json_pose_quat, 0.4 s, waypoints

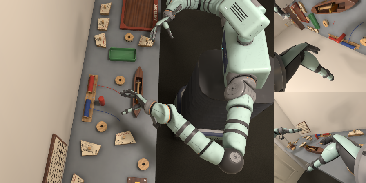R 436 -98 169, -23 91 -35, 97 23 -4, 81, tips 13 -10 103, 18 89 104, 3 90 105. L 602 301 223, 96 17 -23, -11 96 26, 81, tips 13 10 103, 18 -89 104, 3 -90 105. Base. Camera 550 690 1213, 0 -41 -91, -100 -7 4
{"right": {"position": [0.436, -0.098, 0.169], "rotation": [0.457, -0.518, -0.637, -0.343], "gripper": 0.081, "thumb": [0.013, -0.010, 0.103], "index": [0.018, 0.089, 0.104], "middle": [0.003, 0.090, 0.105]}, "left": {"position": [0.602, 0.301, 0.223], "rotation": [0.603, 0.035, 0.785, 0.136], "gripper": 0.081, "thumb": [0.013, 0.010, 0.103], "index": [0.018, -0.089, 0.104], "middle": [0.003, -0.090, 0.105]}, "base": [0.000, 0.000, 0.000]}

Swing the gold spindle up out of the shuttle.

{"left": {"position": [0.577, 0.305, 0.155], "rotation": [0.366, -0.030, 0.924, 0.107], "middle": [0.003, -0.089, 0.105]}}
